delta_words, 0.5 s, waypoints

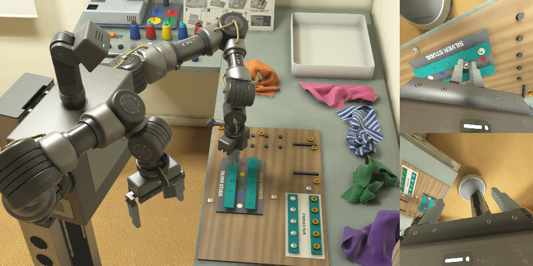R -122 996 878, 0 100 0, -77 0 -64, 110. L 75 1376 1419, 0 100 0, 66 0 75, 16. Base. Camera 1452, -2 66 75, 100 3 0

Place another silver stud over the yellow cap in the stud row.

R away 1 L left 5 down 8 near 6 tipaway 0 close 3 B500500500
